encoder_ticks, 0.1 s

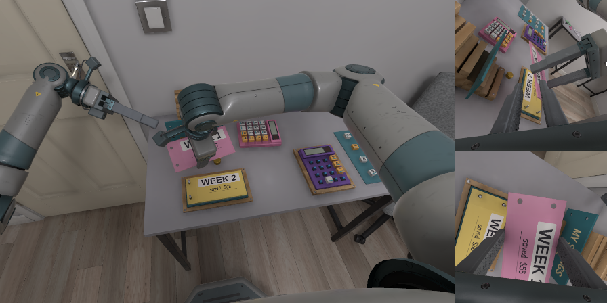R joints 75 20 -85 122 -125 95 -5, 536 12 148, 37 11 -92, 90 22 38, 91. L joints 50 32 -36 80 -69 93 -17, 611 121 199, -28 -84 -46, -67 -17 72, 30. Torso joints 722. Base. Head -10 53. Camera 130 -11 659, 60 -11 -80, -17 -98 0
2903,2271,1079,3440,627,3124,1995,91,2613,2413,1642,2960,1268,3106,1859,30,722,0,0,2048,1934,2646

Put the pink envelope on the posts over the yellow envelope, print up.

2867,2265,1090,3403,721,3151,2045,86,2638,2406,1627,2960,1202,3105,1746,30,722,0,0,2048,1934,2646
